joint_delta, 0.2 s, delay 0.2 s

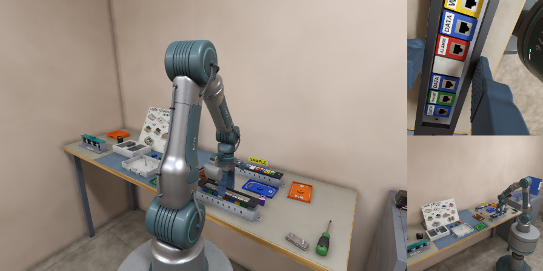R joints 7 8 132 2 46 -83, 367 -35 78, -11 4 -99, -96 27 12, 56. Torso joints 119. Base. Camera -409 -242 597, 89 33 -32, 35 -94 0

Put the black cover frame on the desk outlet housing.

R457465570428374603490
